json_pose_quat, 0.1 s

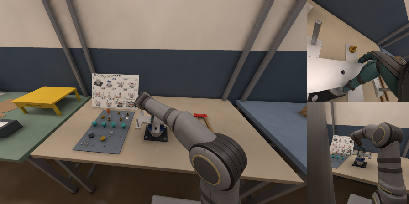R 482 195 123, -1 0 -100, 79 -61 0, 73, tips 13 -6 105, 15 75 106, 4 83 105. Base. Camera 28 169 562, 82 9 -57, 11 -99 0
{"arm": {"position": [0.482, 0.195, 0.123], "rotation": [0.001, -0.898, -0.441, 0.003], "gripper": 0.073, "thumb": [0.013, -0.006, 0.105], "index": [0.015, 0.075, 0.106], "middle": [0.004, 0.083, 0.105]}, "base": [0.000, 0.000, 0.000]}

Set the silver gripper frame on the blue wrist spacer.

{"arm": {"position": [0.482, 0.193, 0.118], "rotation": [0.009, -0.901, -0.434, 0.003], "gripper": 0.058, "thumb": [0.013, 0.036, 0.105], "index": [0.018, 0.052, 0.103], "middle": [0.001, 0.064, 0.104]}}
